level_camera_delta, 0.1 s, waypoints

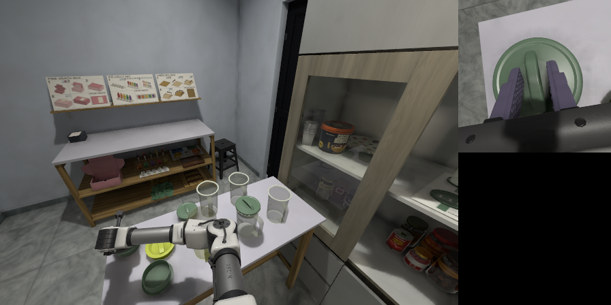R -445 669 454, -30 79 54, 88 0 48, 28. Base. Head 14 29. Camera 1472, 0 48 88, 100 0 0

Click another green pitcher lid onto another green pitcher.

R500500500500500499472 B500500500 E504502
